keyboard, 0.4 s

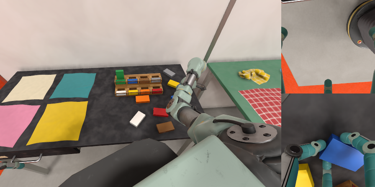R 293 633 542, -5 100 -2, -91 -6 -41, 38, tips 0 -13 146, 31 15 149, -31 15 149. L -501 499 52, 0 100 0, 88 0 48, 142, tips 0 82 147, 71 -41 147, -71 -41 147. Base. Head -28 49. Camera 1450, 0 75 66, 100 0 0

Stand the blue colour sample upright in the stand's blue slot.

R> a1 r13 x15 thumb 0 2 0
